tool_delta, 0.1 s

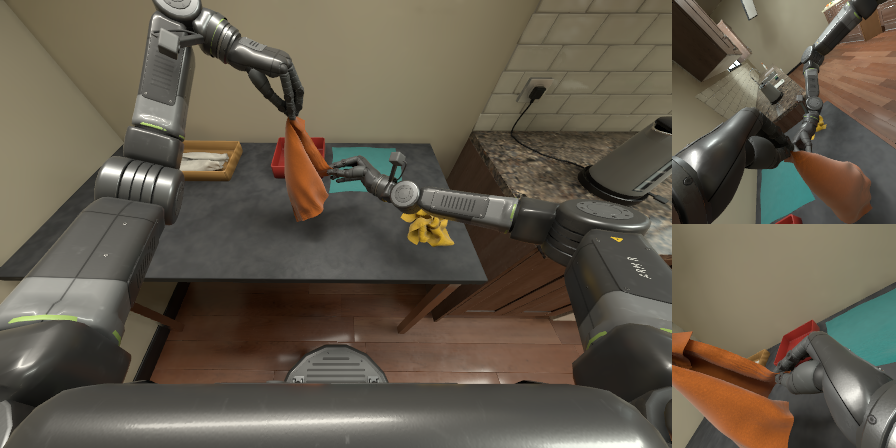R -11 408 497, -98 18 11, 11 0 99, 0, tips 14 42 125, 22 48 125, 8 50 126, -13 47 122, -28 49 109. L -96 233 468, 32 95 -3, -94 32 10, 0, tips 12 -45 124, 22 -50 125, 2 -52 126, -13 -47 121, -28 -48 109. Base. Head 0 53. Camera 593, 0 80 60, 100 0 0

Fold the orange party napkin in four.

R500500500500500500501t506536481i497481490m497489494r500500500l501500501 L498525509494498493500t508467482i497520490m502512493r500500500l500500500 B500500500
